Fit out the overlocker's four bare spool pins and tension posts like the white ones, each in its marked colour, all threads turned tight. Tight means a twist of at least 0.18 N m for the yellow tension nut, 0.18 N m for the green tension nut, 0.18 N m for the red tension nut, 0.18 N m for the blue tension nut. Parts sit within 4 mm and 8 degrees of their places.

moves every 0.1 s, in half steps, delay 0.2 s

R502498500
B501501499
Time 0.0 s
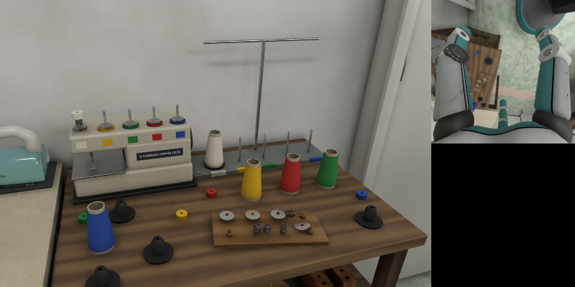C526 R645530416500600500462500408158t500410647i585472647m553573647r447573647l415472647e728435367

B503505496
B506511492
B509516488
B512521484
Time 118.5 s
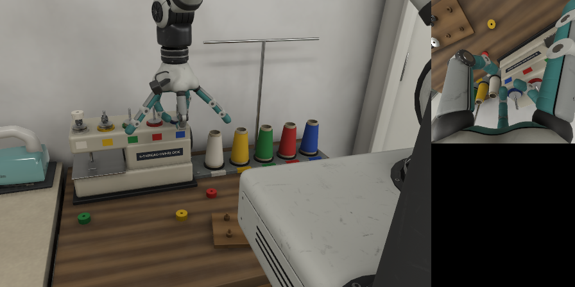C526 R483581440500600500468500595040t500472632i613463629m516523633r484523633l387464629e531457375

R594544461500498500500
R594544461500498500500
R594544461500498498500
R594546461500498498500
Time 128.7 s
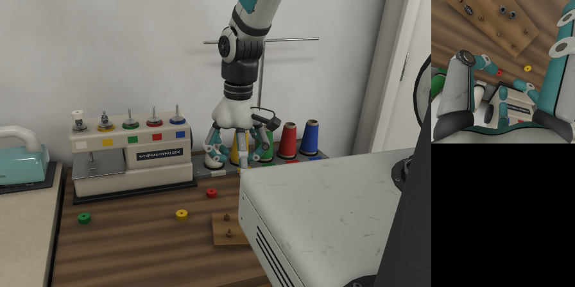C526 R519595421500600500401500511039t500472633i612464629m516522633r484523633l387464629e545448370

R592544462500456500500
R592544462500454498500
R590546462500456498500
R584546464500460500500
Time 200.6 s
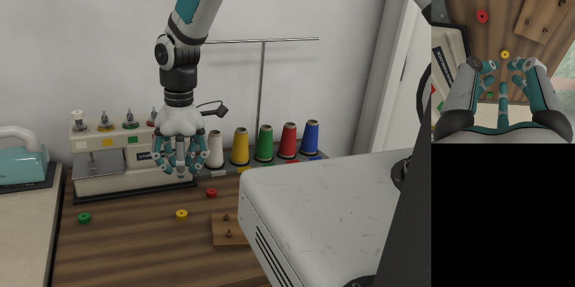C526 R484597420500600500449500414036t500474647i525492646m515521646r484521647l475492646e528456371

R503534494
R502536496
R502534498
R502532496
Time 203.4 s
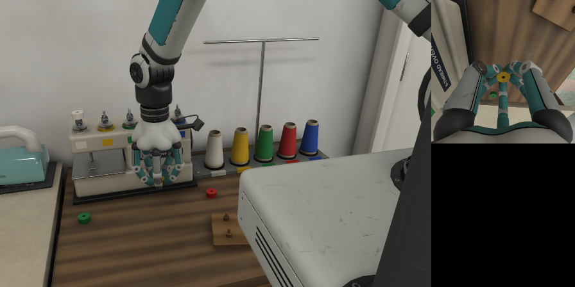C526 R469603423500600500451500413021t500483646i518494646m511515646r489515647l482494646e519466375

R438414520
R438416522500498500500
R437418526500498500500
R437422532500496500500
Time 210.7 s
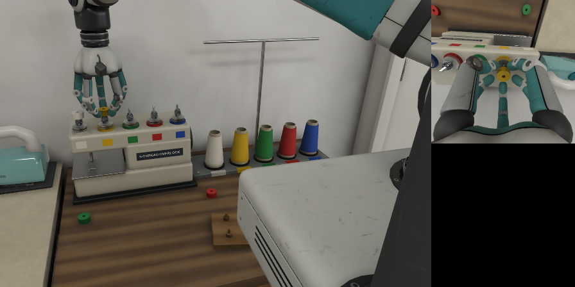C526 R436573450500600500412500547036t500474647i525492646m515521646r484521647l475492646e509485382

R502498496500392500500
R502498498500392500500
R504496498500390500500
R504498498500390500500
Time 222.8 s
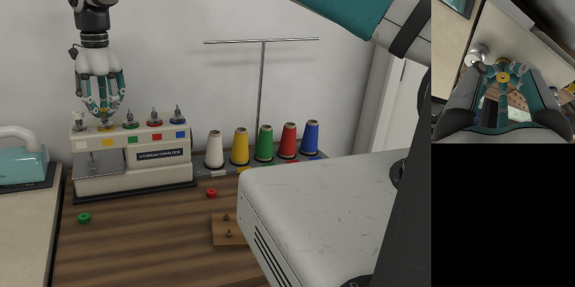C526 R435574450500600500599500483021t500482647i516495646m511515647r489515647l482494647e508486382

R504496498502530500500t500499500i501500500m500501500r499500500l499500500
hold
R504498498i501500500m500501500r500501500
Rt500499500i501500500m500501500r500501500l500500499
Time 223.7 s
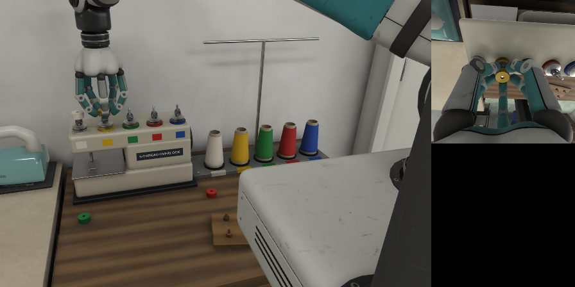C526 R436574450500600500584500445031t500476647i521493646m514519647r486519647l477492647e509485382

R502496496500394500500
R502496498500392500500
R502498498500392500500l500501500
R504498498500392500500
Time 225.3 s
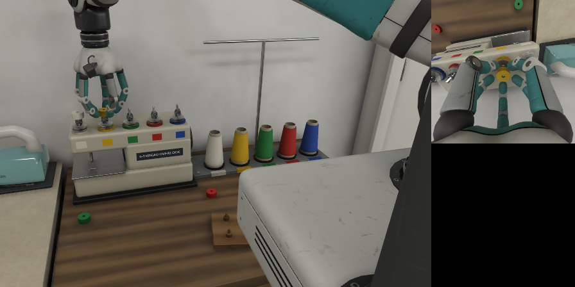C526 R436574450500600500424500565037t500474646i524492646m515521646r484521647l475492647e509486382

R502496498500392500500
R502498498500392500500
R504498498500392500500
R504498498500390500500
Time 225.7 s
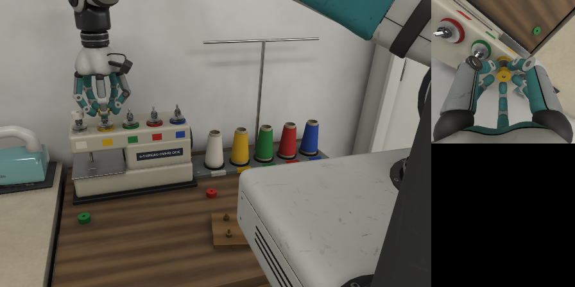C526 R436574450500600500400500491037t500474646i524492646m515521646r484521647l475492647e509486382

R502496498500390500500
R502498498500392500500
R502498496500392500500
R504498498500392500500
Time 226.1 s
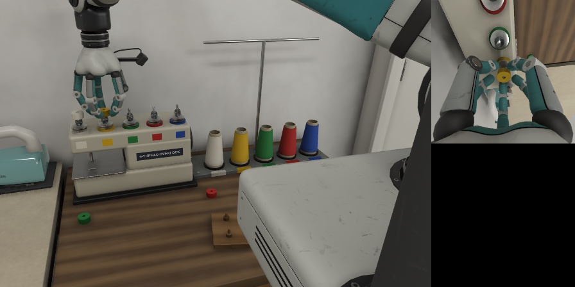C526 R436574450500600500437500422037t500474646i524492646m515521646r484521647l475492647e509486382

R502496498500392500500
R502498498500392502500
R502498498500392502500r501499500l501500500
R504498498500422500500t500504500i497501500m498497500r503496500l504501500
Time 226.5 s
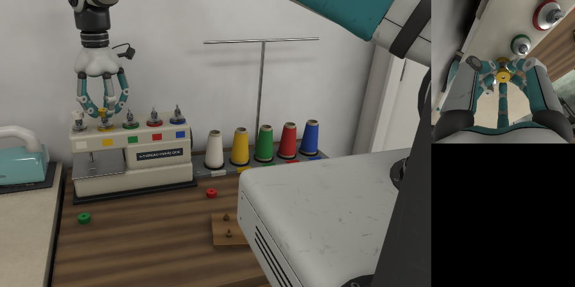C526 R436574450500600500511500401037t500474646i524492646m515521646r484521647l475492647e508486382

R504496498500464500500t500505500i496501500l505501500
Ri496501500m497496500r504495500l505502500
Rt500505500i496501500m497496500r504495500l505502500
Rt500505500i496501500m497496500r504495499l505502499
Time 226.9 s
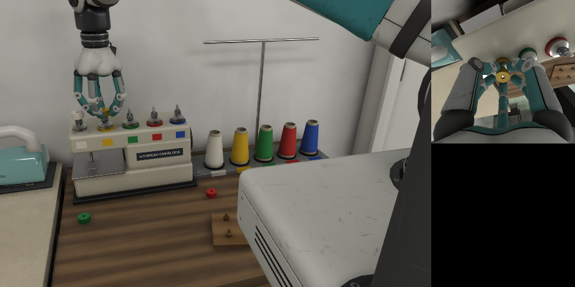C526 R436574450500600499554499416030t500478646i522493646m514519646r487518647l478493647e508486382

Ri496501500m497496500r501499499l503501499
Rt500499500i495501500m497496500r500500499l501500499
R504498498502532500500t500502499i498501499m499498499r503495498l504501499
R502498498502574500500t500506497i494502496m496495496r507490495l509503496
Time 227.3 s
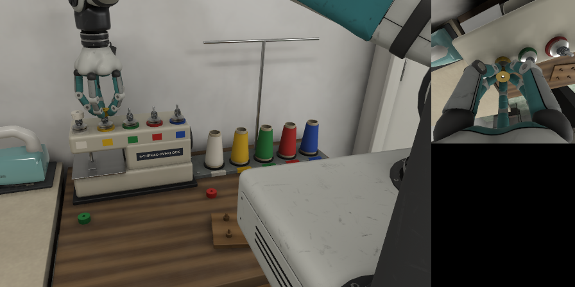C526 R436574450500600499554499416023t500481647i519494647m511516647r488517648l481494647e509486382

R502498498500600500500t500507497i492503495m495493495r508489494l511503495
R502498500500608500500t500507497i491504495m494492495r507489494l512503494
R504498500500610500500t500508496i489504494m492491494r508488493l513503493
R504498498500610500500r508487492
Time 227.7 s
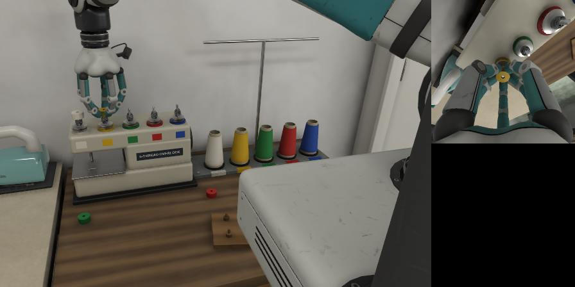C526 R436574450500600500502500400021t500482646i518494646m511514646r489516647l481495647e509486382

R504498500500608500500i488505494
R502498500500608500500i489505494l513502494
R504496500502610500500m491491493l513501494
R504496500502610500500
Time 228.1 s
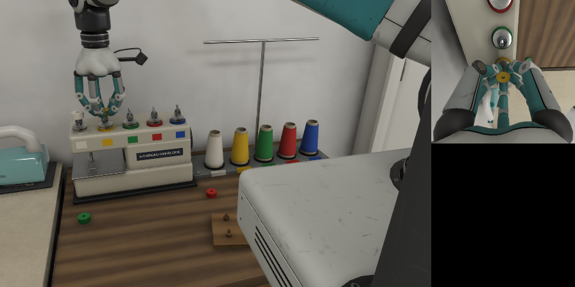C526 R436574449500600500430500429021t500483646i518494646m512514646r490516647l482496646e509486382

R504498500500608500500
R504496500500608500500i489505494m491492494
R504496500500610500500
R504496500500610500500
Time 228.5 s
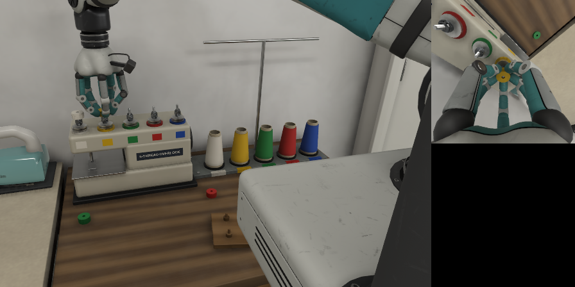C526 R436574449500600500400500500021t500482646i518494646m512514646r490516647l482495647e509486382

R504498500500608500500
R504498500502608500500
R504496500502608500500
R504496500500610500500
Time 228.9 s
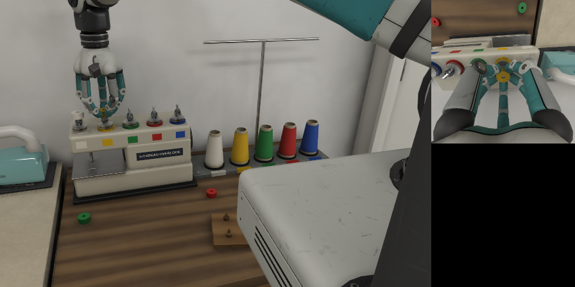C526 R436574449500600500430500572020t500482646i518494646m511514646r490516647l482495647e508486382

R504498500500610500500
R504498500502608500500
R504496500502608500500
R504496500500610500500
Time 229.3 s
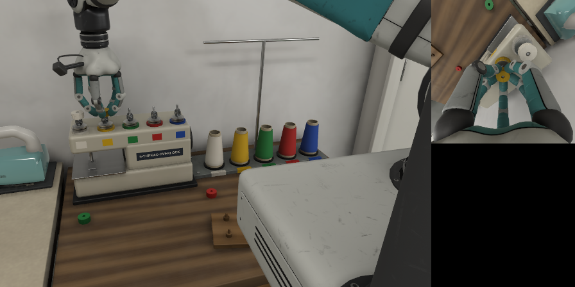C526 R435574449500600500503500600020t500482646i518493646m511514646r489515647l482495647e508486382

R504498500500610500500
R506498501502608500500t501509496i489506494r508489493
R504496498502608500500
R504498498500608500500
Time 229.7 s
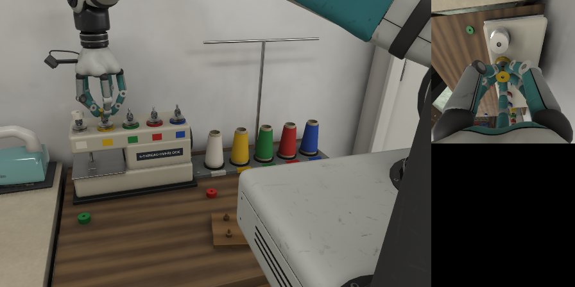C526 R435574450501600500574500568020t500482646i518493646m511514646r489515647l482494647e508487382

R504498500500610500500
R504498500502610500500
R504498498502608500500
R504496498500592500500t501505497i494504496m495495497r506493496l508501496
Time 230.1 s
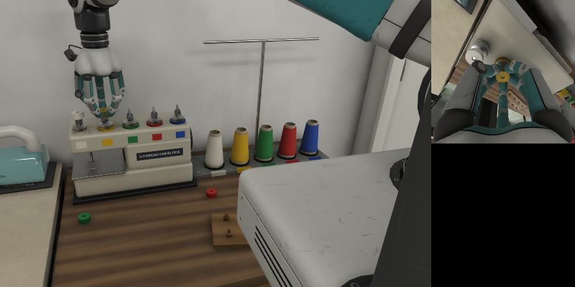C526 R436574450500600499600500494020t500482647i517494646m511514646r489516647l482494647e508486382

R504496498500552500500t500501499i499501499m499499499r501499499l502500499
R504498498500518500500t500499500i501500500m501500500r500501500l499500500
Rm501501500
Rt500499500i501500500r500500499
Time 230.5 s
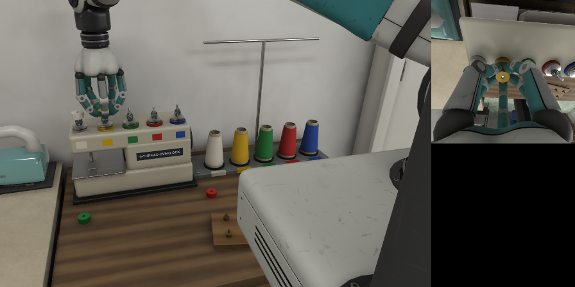C526 R436574450500600500583500445022t500481647i518494646m511515646r488516647l481494647e509486382

Rt500499500m500501500r499501500l500499500
Rt500496500i504499500m502503500r498503500l496498500
Rt500493500i506498500m503505500r496505500l494497499
R502496498500472500500t500495500r497504499
R502496498500430500500i503499500r498502499l497499499
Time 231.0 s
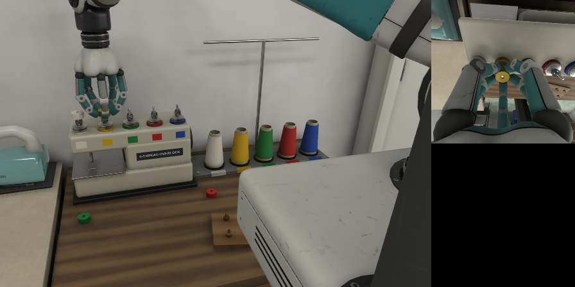C526 R436574450500600499583500445028t500478647i521493646m513517646r487519647l478493647e509486382

R502498498500402500500m501502500l499500500
R502498498500392500500l501500500
R502498498500390502500
R504498498500392502500
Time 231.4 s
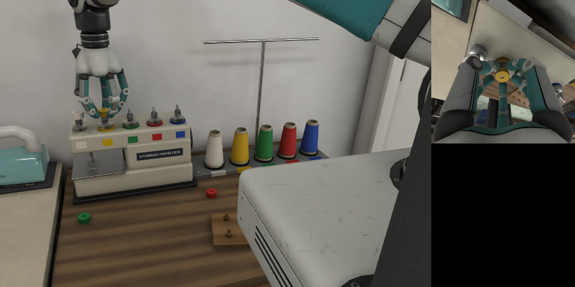C526 R436574450501600500600499494036t500474647i524492646m515520646r484521646l474492646e508486382

R504496498500392500500
R502496498500392500500
R502498498500392500500
R504498498500392500500
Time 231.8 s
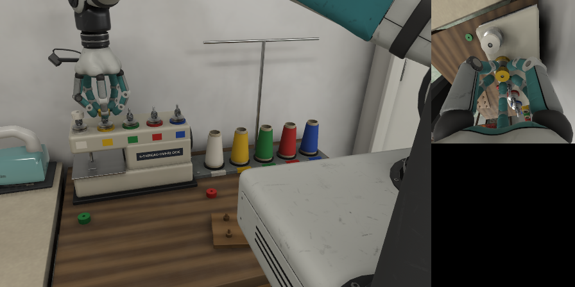C526 R436574450501600500574500567036t500474647i524492646m515521646r484521646l475492646e508486382

R504496498500390500500
R502496498500390502500
R502498498500392502500
R504498498500392500500
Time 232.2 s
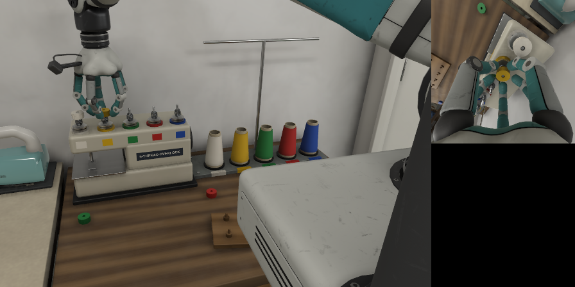C526 R436574450500600500503500600036t500474647i524492646m515521646r484521646l475492646e508486382

R504496498500392500500
R502496498500392500500
R502498498500392500500
R502498498500390500500
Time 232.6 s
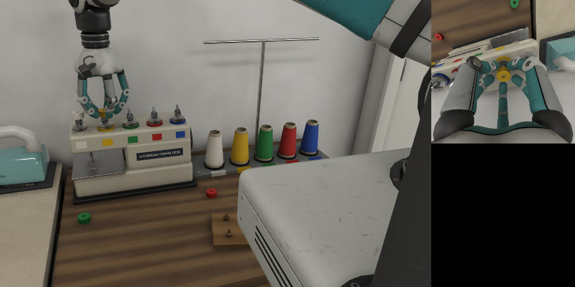C526 R436574450500600500431500572036t500474647i524492646m515521646r484521646l475492646e509486382

R502498498500390500500
R504496498500392500500
R504498498500392500500
R502496498500392500500
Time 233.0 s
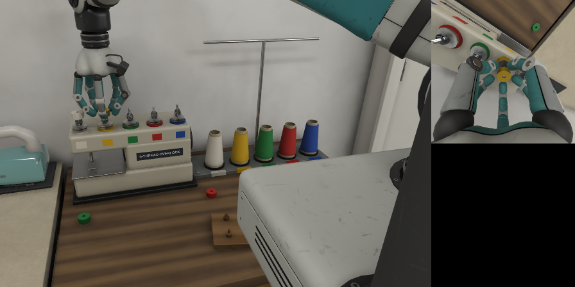C526 R436574450500600500400500501036t500474647i524492646m515521646r484521646l475492646e508486382

R502498498500392500500
R502498498500390500500
R504498496500390502500
R502496496500392502500
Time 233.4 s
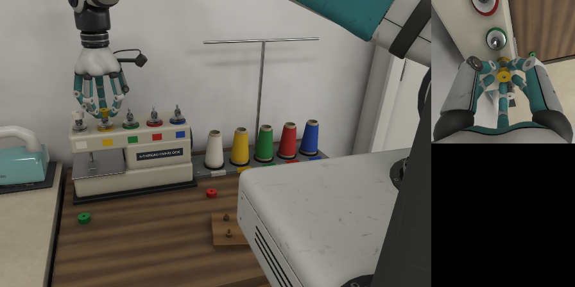C526 R436574450500600500429500429036t500474647i524492646m515521646r484521646l475492646e508486382

R504496498502392500500
R502498498502392500500
R502498498500392500500
R502498498500404500500t500503499i498501500m499499500r501499500l502501500
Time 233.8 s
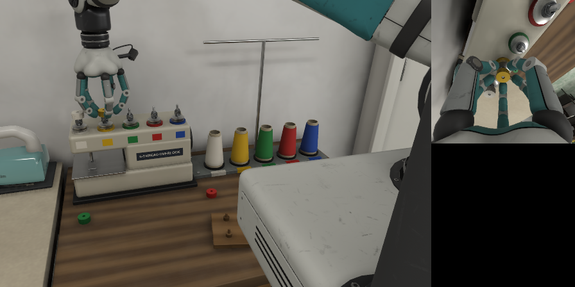C526 R436574450500600500501500400036t500474647i524492646m515521646r484521646l475492646e509486382

R504496498500442500500t500505499i496502500m497496500r503497500l504502500
R504496498t500505500
Rt500504500i496502500m497496500r503497500l504501500
Rt500504500i496501500m497496500r502496500l504501500
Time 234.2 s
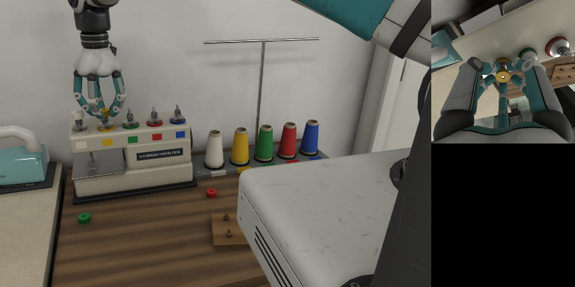C526 R436574450500600500554500416031t500477646i522493646m514519646r486520646l477493646e508486382

Rt500504500i496501500m497496500r502496500l504501500
Rt500499500i495501500m497496500r502496500l505502500
R502498498500512500500t500499500i495501500m500500499r499500500l500500499
R502498498500550500500i495502500m500500499r500500499l500500499
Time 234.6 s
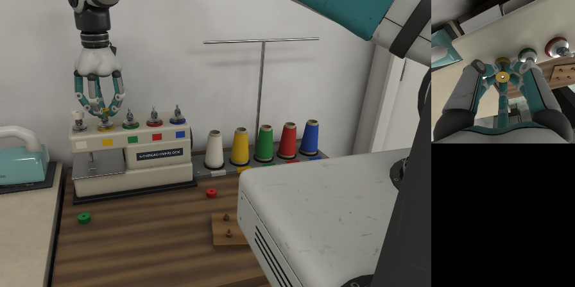C526 R436574450500600500554500416024t500480647i518494647m512516647r488517647l481494647e508486382

R502500498500588500500t500506498i495502497m495494496r504494497l507502496
R502498498500604502500t500511495i488505492m490487493r509487493l515505493
R502498498500606502500t500515492i481507487m486481488r513481488l522507488
R502498498500606500500t500514492i480508486m486482487r512481487l522507487
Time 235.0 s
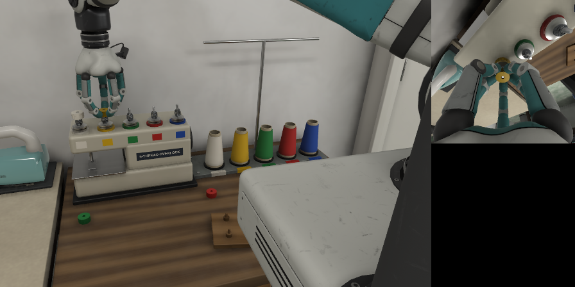C526 R436574450500600500513500401023t500481646i516494647m511515646r489517647l481494646e508486382

R502498500500606500500i481508487
R502496500500606500500l521506488
R502496500502606500500r510481488l521505488
R502496500502606500500i482509488
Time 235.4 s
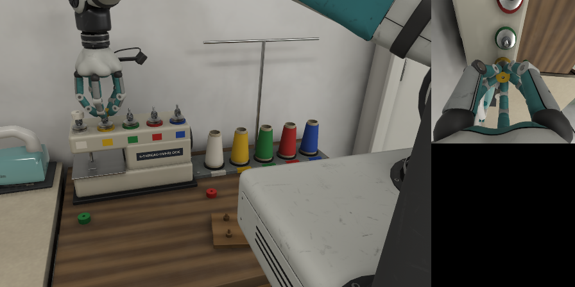C526 R436574449500600499440499420020t500483646i515493646m511514647r491517646l482495646e509486382

R502496500500606500500
R502496502500606500500
R504496502500606500500
R504496502500606500500i482510488r509481488
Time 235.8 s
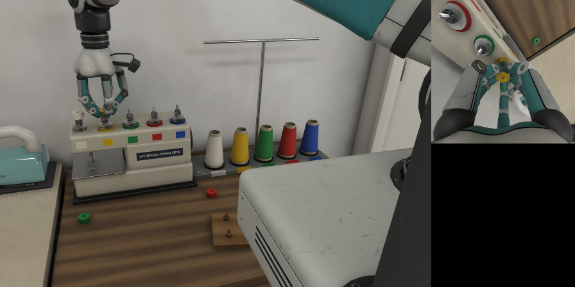C526 R436574449500600500400500495020t500482646i515493646m511513647r491516646l483495646e508486382

R504498502500606500500
R504496502502606500500
R504496502502606500500
R504496502500606500500
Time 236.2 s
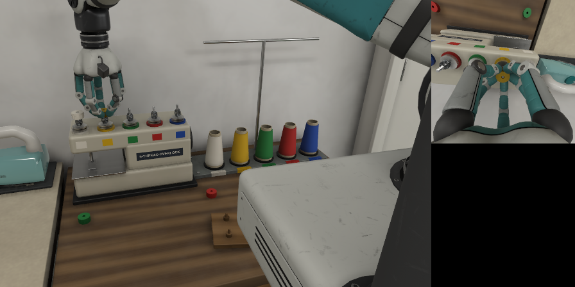C526 R435574449500600500419500559020t500482646i515493646m511513646r491516646l483495646e508486382

R506496503500606500500i482511487m485483486r508480488l522505487
R506498501500606500500
R506496501500606500500i483511488
R506496501500606500500
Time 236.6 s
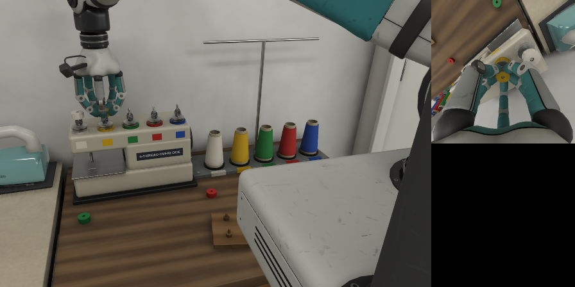C526 R435574449500600500483500599020t500482646i515493646m511513646r490516646l482494646e508486382

R506496501500606500500
R506496501500606500500
R506498501500606500500
R506496499502606500500
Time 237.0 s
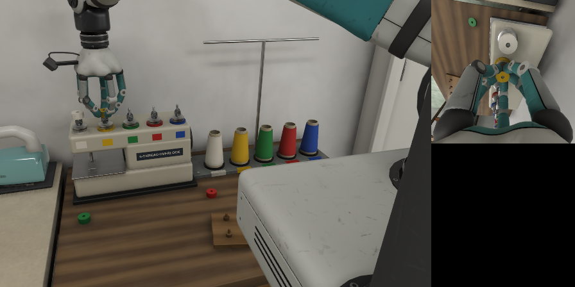C526 R435574450500600500557500582020t500482646i515493646m511513646r491516646l482495646e508486382

R506496499502608500500t501514493i484514489m483485487r506479488l523502487
R504496500500602500500
R504496500500568500500t501514492i485517488m480487487r503477488l523498487
R504496500500530500500t501514492i486518488m480488487l524496487
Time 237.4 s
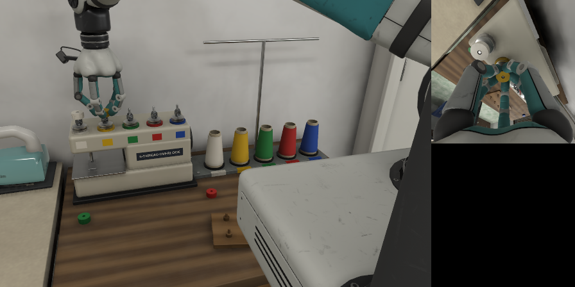C526 R436574449500600500598500520020t500482646i515490646m514511646r493517646l482497646e509485382

Rt501513492i486520488m478489487l524494487
Rt501513492i487521488l524493487
Rt501511494i488516490m482489489r506484490l520496489
Rt500504498i495505497m493496497r502493497l508498497
R506494501t500499500i500499500m500501500r500501500l499500500
Ri501500500m500501500
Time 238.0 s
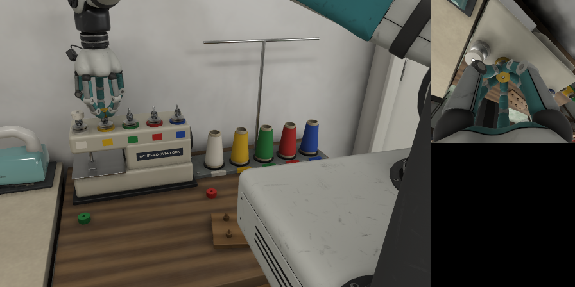C526 R435574449500600500600500499020t500483646i514490646m515510646r491516646l482499646e508486382

Rr499500500
Rt500500499i501502500m500501500r499500500l500499500
Rt500498500i503501500m501503500r498502500l499498500
Rt500494500i508501500m503507500r496505500l495496500
Rt500493500i510502500m501508500r496504500l495494499
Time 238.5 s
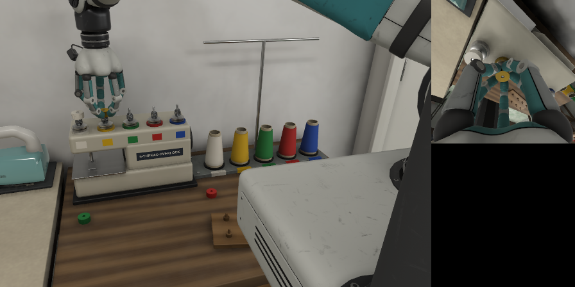C526 R436574450500600500600500498024t500480646i516488647m516511646r490518647l479499647e509486382

R502492496500496500500t500495500i507503500m500507500r496502500l496494499
R503470488500486500500t500499500i503502500m499504500l499497500
R508450475500472500500
R517458447500450500500i500501500m499501500
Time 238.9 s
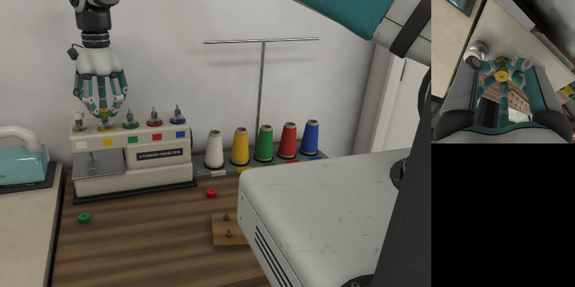C526 R436574450500600500600500499035t500473646i524490646m517519646r486521646l475493646e509486382

R521486424500432500500
R512518417500424500500
R497542423500422500500
R484560436500422500500
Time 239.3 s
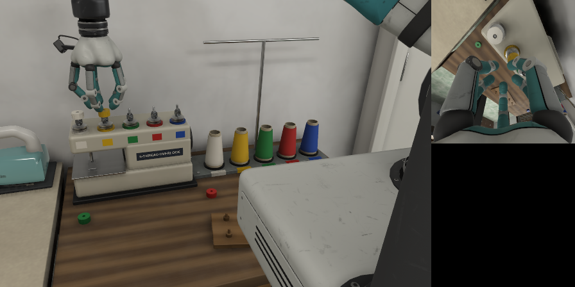C526 R438567440500600500595500533036t500474646i525492646m516520646r485521646l475492646e512473376

R479568446500424500500
R474572451500424500500
R474572455500422500500
R476576460498422500500
